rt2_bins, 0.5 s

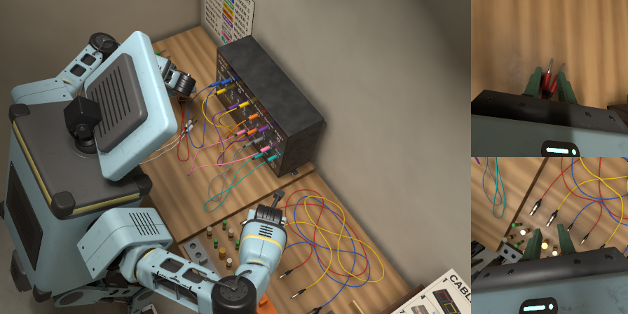R 474 -306 175, 26 27 -93, 70 -71 -1, 30. L 545 403 43, 14 56 -81, 96 -26 -1, 29. Base. Camera 10 -743 1519, 32 43 -84, 84 -53 5

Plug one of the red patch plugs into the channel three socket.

0 128 128 128 128 128 128 186 132 137 125 144 124 123 194 128 128 128
